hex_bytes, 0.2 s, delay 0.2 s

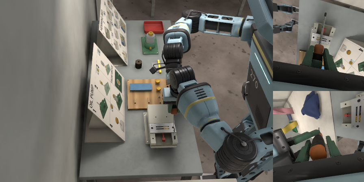R 179 918 758, 3 63 -77, -3 77 63, 42. L 180 932 731, 0 100 9, -100 1 -5, 26. Base. Camera 1193, 2 75 66, 100 -3 0

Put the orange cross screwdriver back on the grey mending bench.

7FF8008007FE80C7FD74D800800800800800800FFF800800800
